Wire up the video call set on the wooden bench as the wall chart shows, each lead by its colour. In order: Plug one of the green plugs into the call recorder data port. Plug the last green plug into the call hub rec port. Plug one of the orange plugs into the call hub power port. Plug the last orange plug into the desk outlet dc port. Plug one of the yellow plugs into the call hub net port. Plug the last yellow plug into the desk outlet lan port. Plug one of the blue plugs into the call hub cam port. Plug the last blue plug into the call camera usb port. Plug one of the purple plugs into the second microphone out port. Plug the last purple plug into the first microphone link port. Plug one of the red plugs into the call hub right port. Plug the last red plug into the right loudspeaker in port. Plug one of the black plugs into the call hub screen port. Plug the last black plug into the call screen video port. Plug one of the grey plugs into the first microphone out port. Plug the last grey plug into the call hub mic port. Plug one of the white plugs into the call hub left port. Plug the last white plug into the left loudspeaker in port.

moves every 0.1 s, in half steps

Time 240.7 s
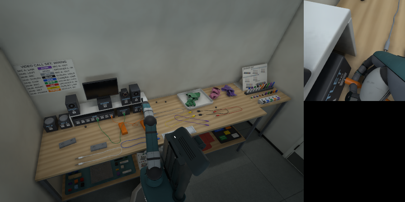C541 R482812568435569533576557529000t516535606i519556608m507545562e504730456

R496496513
R494498513i503484489
R494498515502498500500t505516492
hold
hold
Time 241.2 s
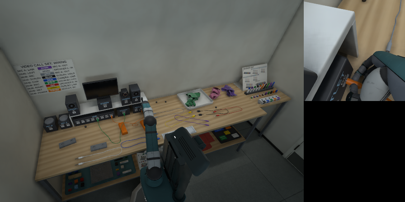C541 R481811569435569533576557530000t515535606i519556608m507545562e504731457

R495498509500500500500
hold
hold
hold
R500500500t504512494i502487492
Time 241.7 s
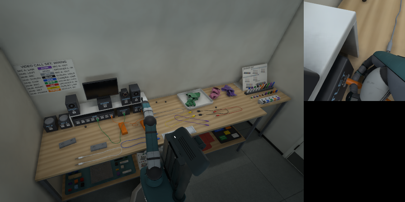C541 R481811569435569533576557530000t516535606i519556608m507545562e503731457

R501500494500500500500t502504499i501495498
Rt499499500i499501500
Rt498496501i498503499
Rt499495501i499505499
R501500496t499490501i498512499m500499505
